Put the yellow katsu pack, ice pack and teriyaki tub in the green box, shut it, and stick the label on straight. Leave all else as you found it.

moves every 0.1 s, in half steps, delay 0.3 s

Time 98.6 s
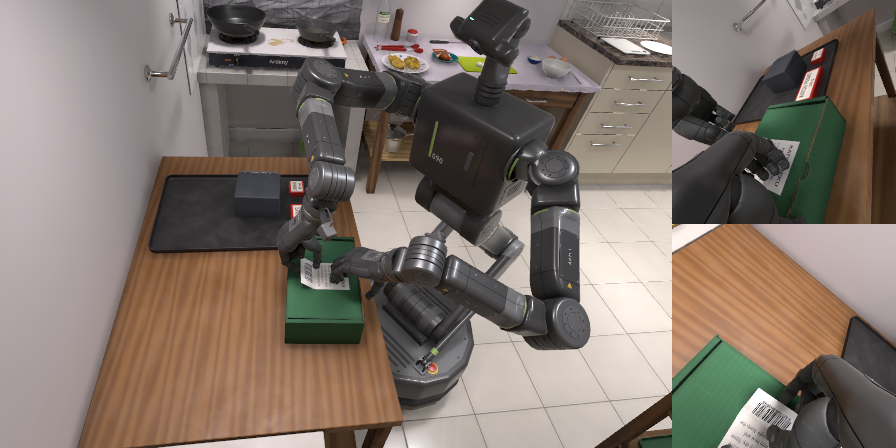C543 R499674402531595502405531494014t515527624i515568625m506543574r490540566l479540560e498608480 L528681396488599505575512435055t515488624i521419626m504417626r488417621l472416609e620664366

R502488501
R504494502500500504500 Li500499500
R501496503
R501498503
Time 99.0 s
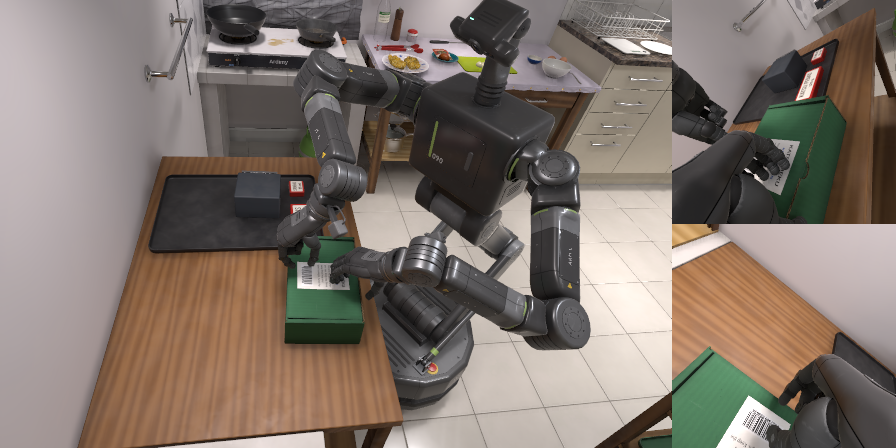C543 R497672401518598502402519492013t515527624i515567625m506543574r490540566l479540560e500603480 L528681396488599505575512435055t515488624i521419625m504417626r488417621l472416609e620664366

Li500499500m501506499
hold
Lm500506500
hold
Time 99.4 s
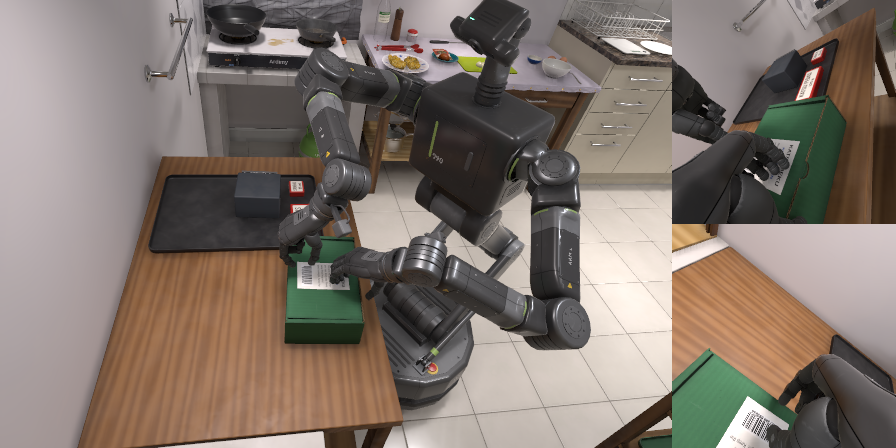C543 R497671401515599501401515492013t515527624i515567625m506543574r490540566l479540560e501602479 L528681396488599505575512435055t515488624i521419625m504417625r488417621l472416609e620664366

hold
R506504501500500504500 L504486497497502496500
R512508502500500509500 L505464487497506496500i500500501m500502501
R520510504499500515500 L513448459
R523510508498502517500 L527446433m500497500
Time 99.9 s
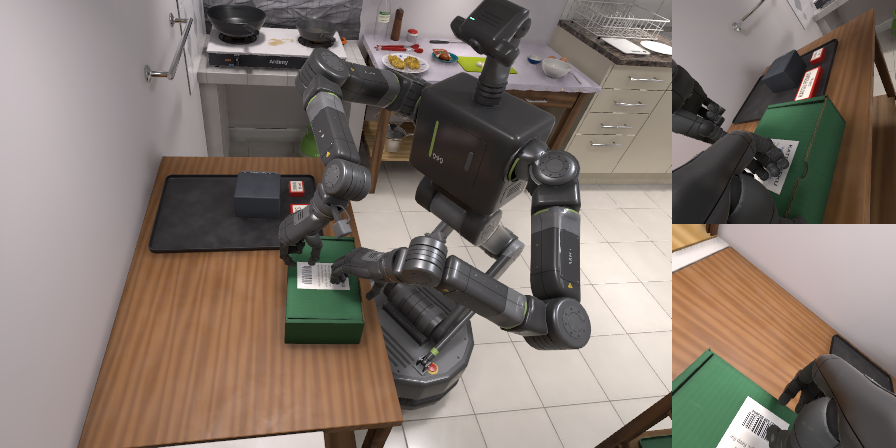C543 R497671401515599501401515492013t515527624i515567625m506543574r490540566l479540560e501602479 L528681396489599505575512435054t515488624i521418625m504420625r488417621l472416609e621664366

R528512508497502519500 L535450412m500496500
R528514508499502520500 L536452410e525462482
R523514508500502518500 L533454411
R520512506499502515500 L531458417
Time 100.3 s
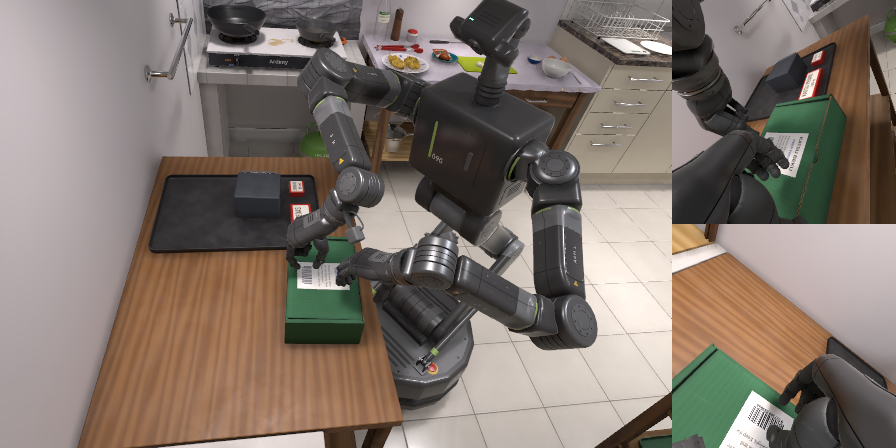C543 R500673402506600501400506493013t515527624i515567625m506543574r490540566l479540560e502602478 L532672387490599504574510433054t515488624i521418626m504420625r488417621l472416609e621660364

R513512505498502512500 L525464432
R512512507 L519474451
R506514506500500504500e498520492 L511484474
R503514504e492528494
